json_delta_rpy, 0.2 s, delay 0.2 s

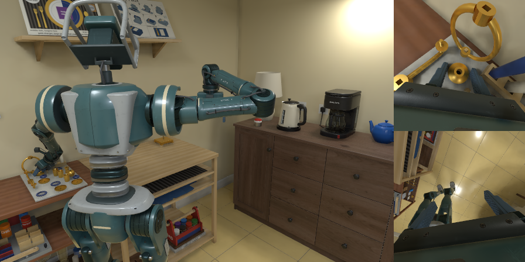R 299 -335 409, 0 0 -100, 0 -100 0, 110. L 453 703 27, 9 70 -71, 99 -13 0, 53. Base. Camera -848 -439 696, 95 14 -28, 14 -99 -2

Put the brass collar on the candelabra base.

{"left": {"grip": 0.32}}
